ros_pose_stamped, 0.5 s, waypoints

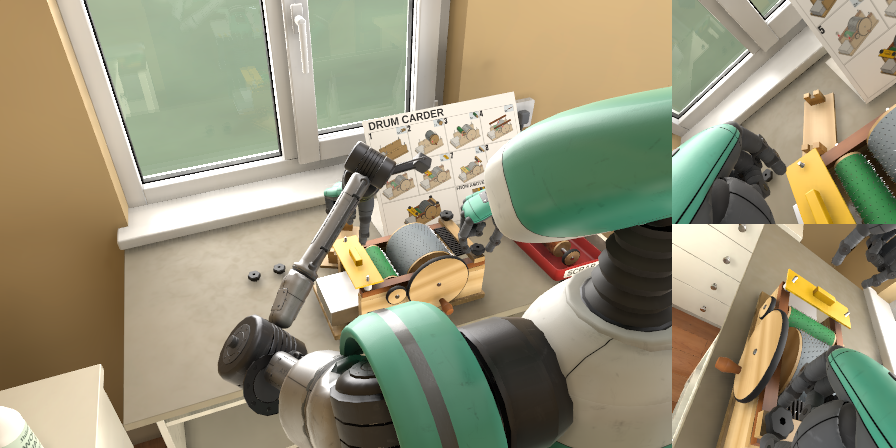R 472 -162 987, 1 -1 -100, 25 97 -1, 16, tips 17 27 124, 15 70 125, 6 45 70, -10 42 63, -22 41 56. L 542 73 1053, -1 3 -100, -100 -1 1, 35, tips 15 -12 124, 15 -81 125, 7 -43 74, -10 -41 66, -21 -39 60. Base. Camera -215 331 1655, 77 -22 -59, -31 -95 -5
right_pose: {position: {x: 0.4724, y: -0.1624, z: 0.9874}, orientation: {x: 0.128, y: 0.992, z: -0.006, w: 0.003}}
right_gripper: {position: 0.0158}
right_thumb: {thumb_x: 0.0169, thumb_y: 0.0267, thumb_z: 0.1239}
right_index: {index_x: 0.0149, index_y: 0.0701, index_z: 0.1248}
right_middle: {middle_x: 0.0063, middle_y: 0.0448, middle_z: 0.0699}
right_ring: {ring_x: -0.0102, ring_y: 0.0416, ring_z: 0.0625}
right_little: {little_x: -0.0218, little_y: 0.0410, little_z: 0.0561}
left_pose: {position: {x: 0.5420, y: 0.0725, z: 1.0533}, orientation: {x: -0.711, y: 0.703, z: 0.013, w: 0.006}}
left_gripper: {position: 0.0348}
left_thumb: {thumb_x: 0.0148, thumb_y: -0.0121, thumb_z: 0.1242}
left_index: {index_x: 0.0146, index_y: -0.0807, index_z: 0.1252}
left_middle: {middle_x: 0.0067, middle_y: -0.0431, middle_z: 0.0743}
left_ring: {ring_x: -0.0099, ring_y: -0.0405, ring_z: 0.0662}
left_little: {little_x: -0.0210, little_y: -0.0387, little_z: 0.0597}
base: {forward: 0.0000, left: 0.0000, turn_left: 0.000}

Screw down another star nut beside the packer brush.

right_pose: {position: {x: 0.4726, y: -0.1626, z: 0.9873}, orientation: {x: 0.128, y: 0.992, z: -0.007, w: 0.003}}
right_gripper: {position: 0.0033}
right_thumb: {thumb_x: -0.0004, thumb_y: 0.0360, thumb_z: 0.1241}
right_index: {index_x: 0.0312, index_y: 0.0609, index_z: 0.1245}
right_middle: {middle_x: 0.0063, middle_y: 0.0448, middle_z: 0.0691}
right_ring: {ring_x: -0.0103, ring_y: 0.0416, ring_z: 0.0622}
right_little: {little_x: -0.0213, little_y: 0.0411, little_z: 0.0556}
left_pose: {position: {x: 0.5422, y: 0.0725, z: 1.0532}, orientation: {x: -0.711, y: 0.703, z: 0.013, w: 0.006}}
left_gripper: {position: 0.0351}
left_thumb: {thumb_x: 0.0149, thumb_y: -0.0125, thumb_z: 0.1243}
left_index: {index_x: 0.0147, index_y: -0.0802, index_z: 0.1253}
left_middle: {middle_x: 0.0067, middle_y: -0.0431, middle_z: 0.0744}
left_ring: {ring_x: -0.0100, ring_y: -0.0407, ring_z: 0.0655}
left_little: {little_x: -0.0207, little_y: -0.0386, little_z: 0.0597}
